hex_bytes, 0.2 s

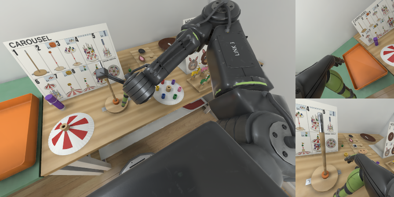R -89 378 299, -38 92 8, 19 -1 98, 96, tips 15 -12 123, 24 106 124, 6 106 125, -10 40 66, -22 39 59. L -570 185 -31, 1 100 -1, 48 -1 -88, 96, tips 15 12 123, 21 -106 124, 4 -106 125, -13 -107 122, -28 -104 102. Base. Head -29 54. Camera 486, 0 81 58, 100 0 0

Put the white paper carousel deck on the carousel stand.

8008008008008008000007FF82A8068057E580C7FE7EE7FC800800800800800800800800800800800800000800800800800800800800800800800800800800800800800800800800800
